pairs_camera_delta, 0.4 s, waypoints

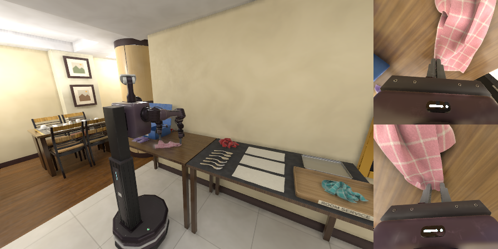R -73 213 1663, -1 97 26, -10 -26 96, 21. L -309 169 1644, 2 96 26, 20 25 -95, 1. Base. Camera 656, -3 -96 -26

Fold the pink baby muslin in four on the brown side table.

R: position x=+0 y=+2 z=+0 rotation rx=-0.1 ry=+0.0 rz=+0.1 grip=-5 | L: position x=+0 y=+0 z=+0 grip=-1 | base forward=+0 left=+0 turn_left=+0.0
